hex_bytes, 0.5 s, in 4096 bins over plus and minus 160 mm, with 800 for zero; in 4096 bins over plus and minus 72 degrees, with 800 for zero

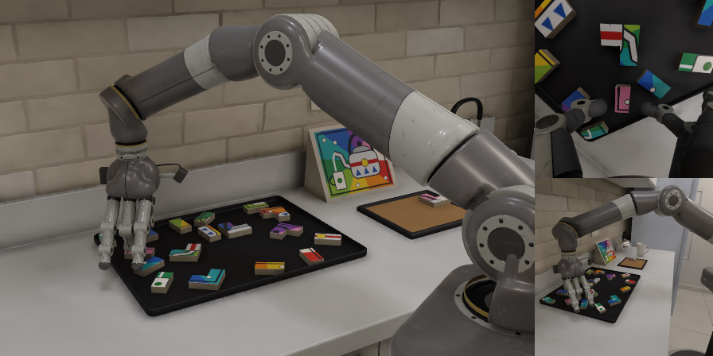R -260 522 1132, 0 100 0, -7 0 -100, 51, tips 0 -38 161, 30 124 157, 0 36 163, -30 124 157. Base. Camera 562, 0 33 94, 100 1 0

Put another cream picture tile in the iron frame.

7CC7F48AF80080080ED1D80089B7DA8008008008007637D9800800800800800800
